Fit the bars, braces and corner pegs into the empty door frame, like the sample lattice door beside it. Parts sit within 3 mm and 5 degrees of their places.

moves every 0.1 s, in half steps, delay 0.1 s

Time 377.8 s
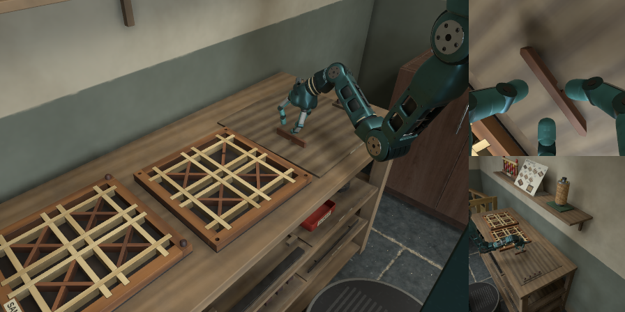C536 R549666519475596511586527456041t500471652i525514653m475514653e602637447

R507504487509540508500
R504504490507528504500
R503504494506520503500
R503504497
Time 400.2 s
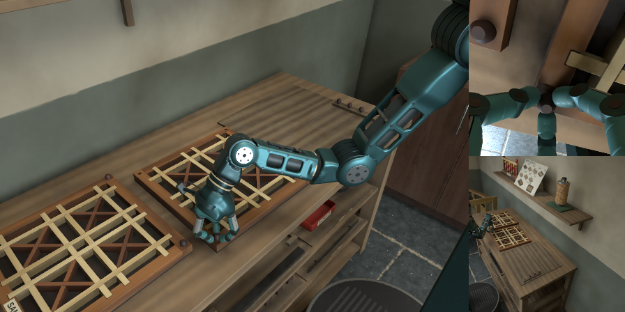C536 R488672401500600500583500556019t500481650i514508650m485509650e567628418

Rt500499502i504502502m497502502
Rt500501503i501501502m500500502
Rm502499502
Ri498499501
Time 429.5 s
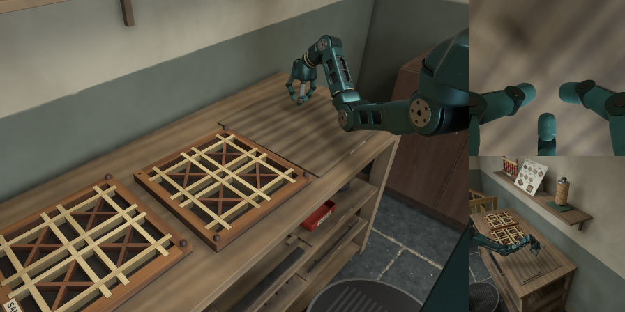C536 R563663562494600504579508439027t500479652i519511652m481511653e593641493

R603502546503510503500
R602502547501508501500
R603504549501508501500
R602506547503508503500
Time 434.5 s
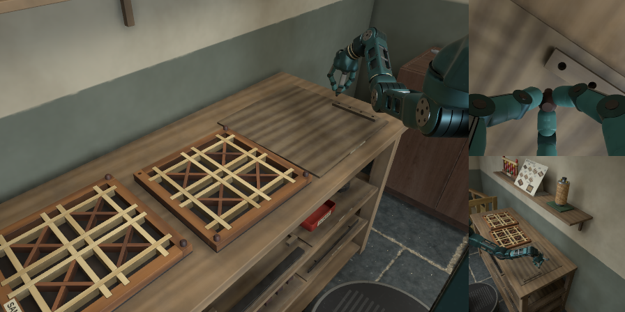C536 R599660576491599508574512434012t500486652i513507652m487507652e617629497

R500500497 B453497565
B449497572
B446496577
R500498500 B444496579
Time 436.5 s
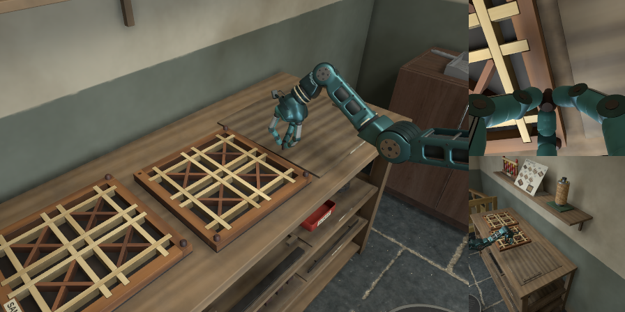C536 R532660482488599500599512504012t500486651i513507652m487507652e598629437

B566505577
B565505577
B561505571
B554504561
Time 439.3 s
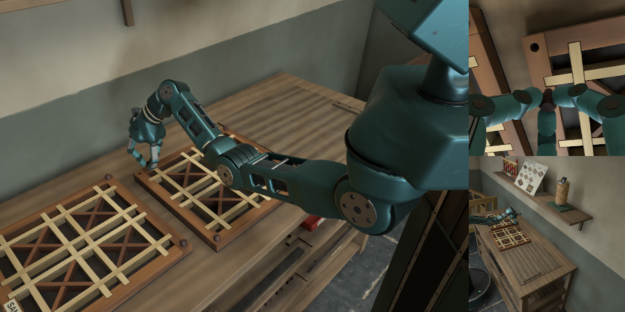C536 R437660460488599500599512504012t500486651i513507652m487507652e503629415

R486502508500518500500
R478506512500528498500
R474508516502534498500
R470510516502538498500
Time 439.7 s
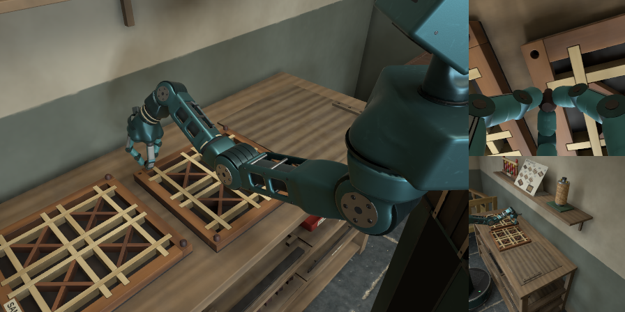C536 R434661461489599501599511492012t500486651i513507652m487507652e501628414

R472514516502538498500
R474514514502534498500
R480514514502528498500
R484510510500520500500
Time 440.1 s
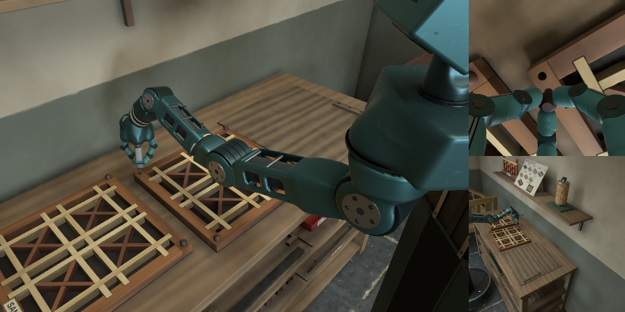C536 R429663465491600504594510466012t500486651i513507652m487507652e497623412

R490508506500514500500
hold
R498502500
hold
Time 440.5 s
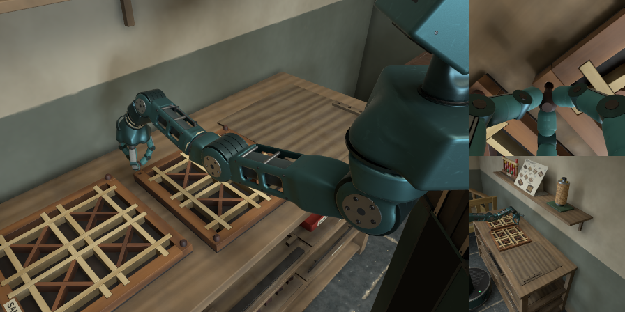C536 R426665466492600505590509456012t500486651i513507652m487507652e495620412

hold
R500508500
R500516500
R500516500
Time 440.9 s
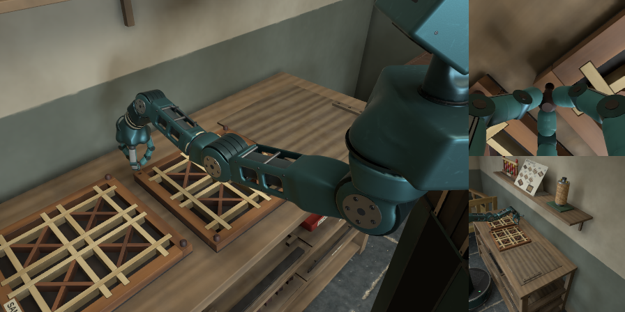C536 R426666466492600505590509457012t500486651i513507652m487507652e495620412

R500510500
R500508500
R500508500
hold
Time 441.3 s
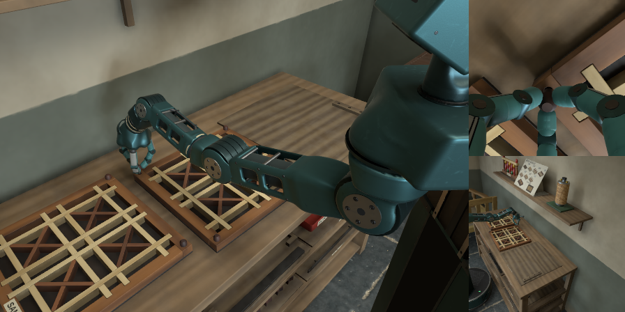C536 R426669466492600505590509457012t500486651i513507652m487507652e495621412

hold
hold
R500506500
R500510500
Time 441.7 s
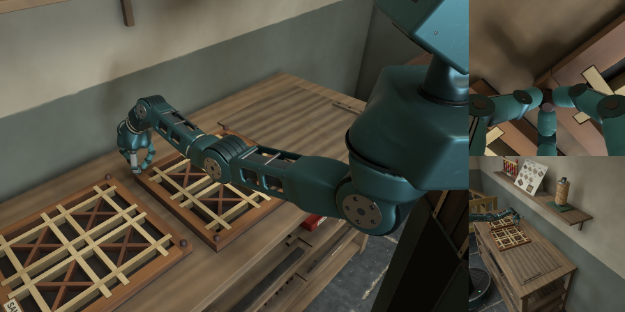C536 R426669466492600505590509457012t500486651i513507652m487507652e495621412

R500512500
R500508500
R502506498
hold
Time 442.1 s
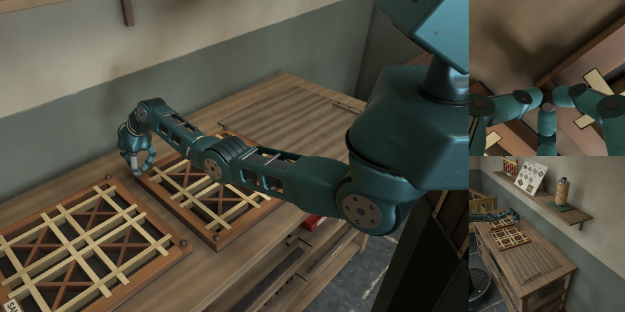C536 R426671466492600505590509457012t500486651i513507652m487507652e496621411

hold
R500500500
hold
hold
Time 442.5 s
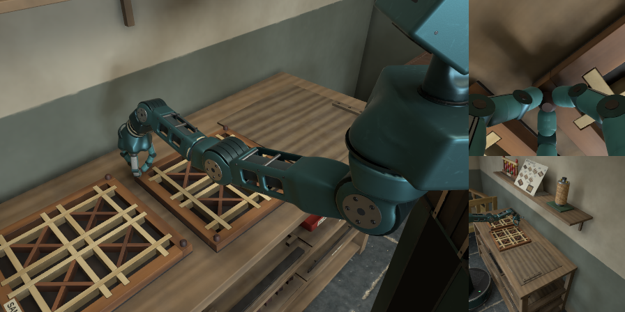C536 R426672466492600505590509457012t500486651i513507652m487507652e496622411

Rt500495499i500500498m500500498
Rt500490499i506504499m494504499
Rt500492498
Rt500492500i507504500m494504499
Rt500499501i504502501m495503501
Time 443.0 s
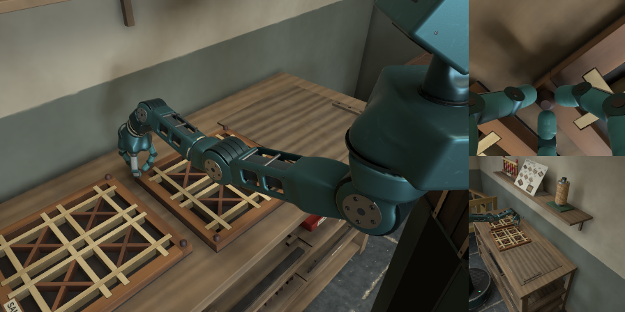C536 R426672466492600505590509457023t500479650i517510650m484509651e496622411

Rt500501502i501500501m498501501
Ri499499502m500500502
Rt500502501
hold
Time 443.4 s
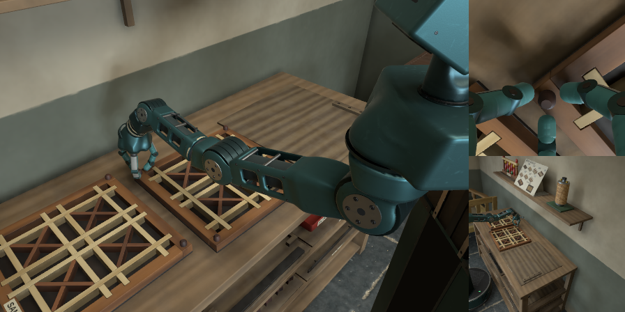C536 R426672466492600505590509457029t500478652i520511652m480512652e496622411

Rm501499500
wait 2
R500492500t500494500i505503499m495503500
R498484496t500488500i510506499m490506500
R484470480500496500500t500483500i514508500m486508500
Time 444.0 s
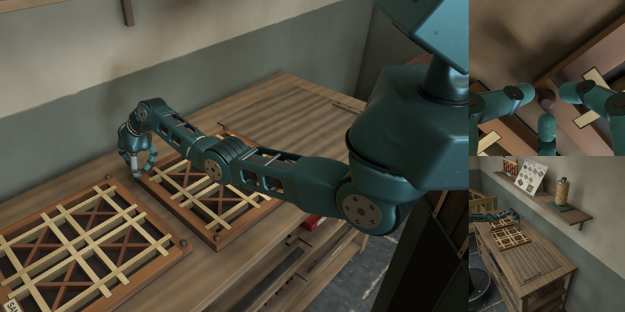C536 R426671466492600505590509457031t500476652i520512652m479512652e496621411

R468460460500492500500t500482500i516509500m484509500
R451456437500488500500t500486500i513508500m487508500
R443458423500484500500i509505500
R441464413500482500500
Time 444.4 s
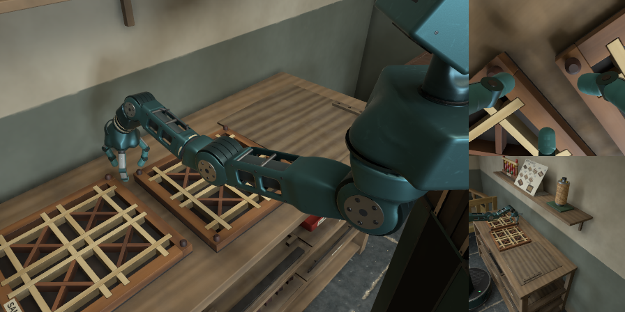C536 R419663456492600505592509462070t500456652i537521652m463522652e492619408

R443468409500482500500
R445472407500482500500
R447474405500482500500
R451476403500482500500
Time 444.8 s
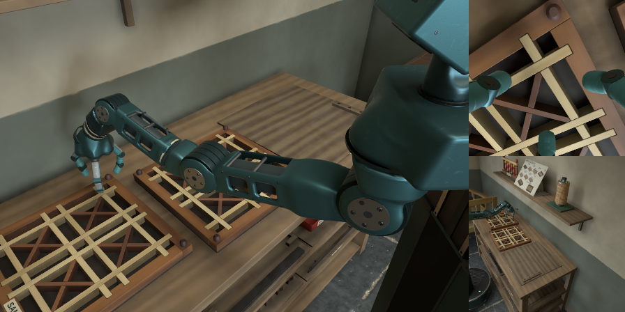C536 R407656438491600504596509475075t500454652i540523652m460523652e485617400

R453476401500480500500
R457478401500480500500
R461478400498482500500
R465480398498482500500
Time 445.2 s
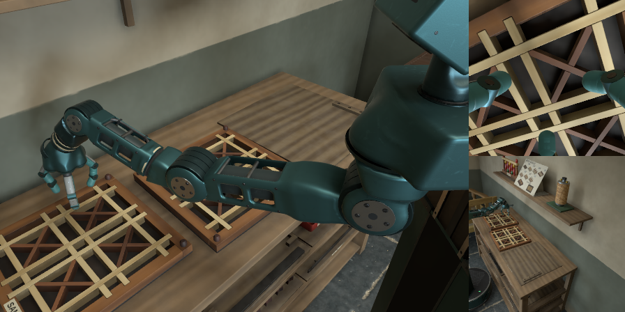C536 R398652417491600503599509489075t500454652i540523652m460523652e480614390

R467480398500482500500
R473484410500484500500
R481488426500488500500
R489492446500490500500
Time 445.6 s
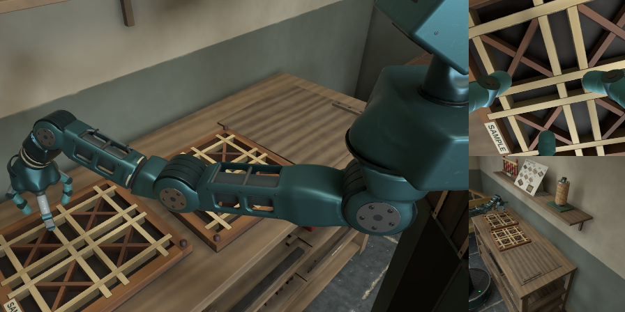C536 R391648397491600502600509500075t500454652i540523652m460523652e475611380

R492492464
R496496482498496500500
R498498494
hold
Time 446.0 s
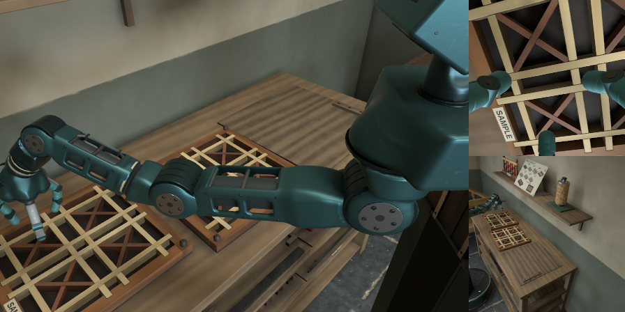C536 R390647390491600501599509505075t500454652i540523652m460523652e474610376

hold
hold
hold
hold
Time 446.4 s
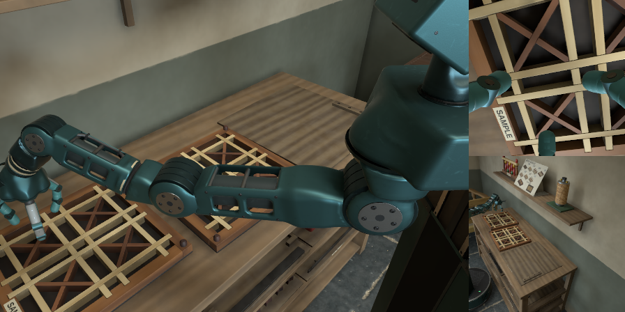C536 R390647390491600501599509505075t500454652i540523652m460523652e474610376

hold
hold
hold
hold
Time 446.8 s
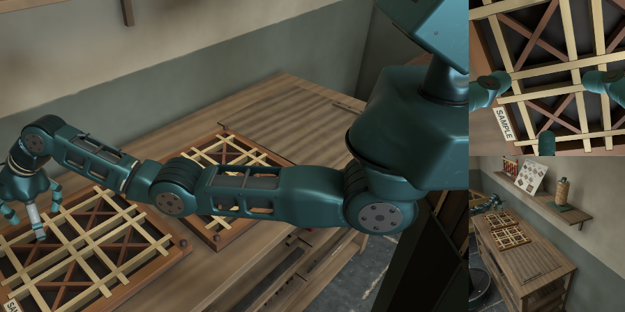C536 R390647390491600501599509505075t500454652i540523652m460523652e474610376

done
